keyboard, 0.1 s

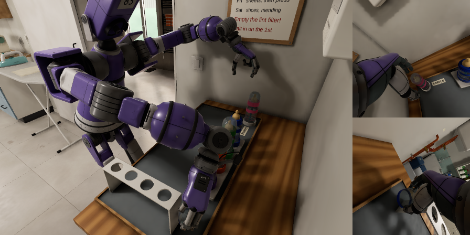R 23 502 303, -33 94 8, -23 0 -97, 49, tips 15 16 124, 24 80 125, 6 79 125, -10 41 60. L 313 302 869, 0 100 0, -92 0 38, 66, tips 15 -7 124, 24 -87 125, 6 -87 126, -10 -41 66. Base. Camera 1477, -1 53 85, 100 2 0

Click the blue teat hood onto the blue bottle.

R> d3 r27 w2 q4 x15 ring 0 0 -2 L> x1
